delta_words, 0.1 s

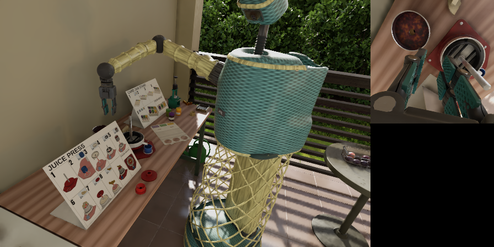R -395 537 1113, 1 100 0, 100 -1 1, 30. Base. Camera 774, 4 47 88, 100 -8 0

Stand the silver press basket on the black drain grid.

R left 15 down 50 away 19 tipaway 0
